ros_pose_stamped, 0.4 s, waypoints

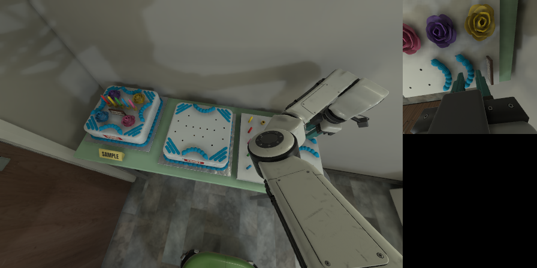R 848 -190 41, 0 0 -100, 100 0 0, 28. Base. Head 10 64. Camera 503 206 580, 43 8 -90, 17 -99 0
pose: {position: {x: 0.8478, y: -0.1898, z: 0.0407}, orientation: {x: 0.707, y: 0.707, z: 0.000, w: 0.001}}
gripper: {position: 0.0276}
base: {forward: 0.0000, left: 0.0000, turn_left: 0.000}
head: {pan: 0.173, tilt: 1.116}

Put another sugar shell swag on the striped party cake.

pose: {position: {x: 0.8484, y: -0.1894, z: 0.0151}, orientation: {x: 0.707, y: 0.707, z: 0.000, w: 0.001}}
